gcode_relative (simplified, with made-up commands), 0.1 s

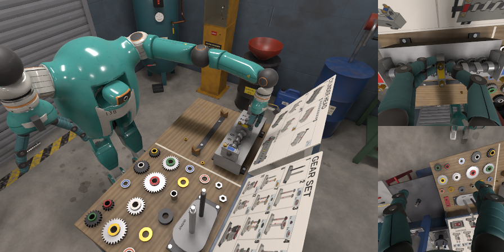R 418 -319 1205, 0 0 -100, 0 100 0, 126, tips 0 -75 146, 12 74 147, -12 74 147. L 646 346 980, 0 -2 -100, 8 -100 2, 17, tips 0 18 145, 12 -16 146, -12 -17 147. Base. Camera 901 -341 1629, -49 53 -70, 73 69 1

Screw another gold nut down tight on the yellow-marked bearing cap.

T2 G91 G1 X-0.8 Y1.3 Z-0.3 A0.2 B0.2 C11.5 S17.0
